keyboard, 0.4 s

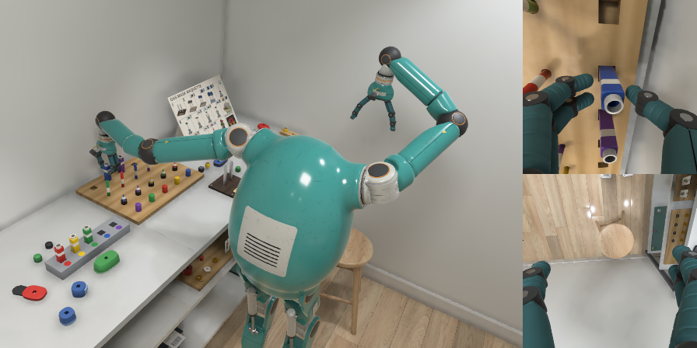R 471 663 1430, 0 100 0, -85 0 52, 126, tips 0 -75 146, 12 74 147, -12 74 147. L -552 1038 1544, -9 99 6, -86 -11 50, 34, tips 0 26 146, 12 -25 147, -12 -25 147. Base. Camera 1896, 5 55 84, 100 -9 0

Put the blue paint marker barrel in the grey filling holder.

L> f16
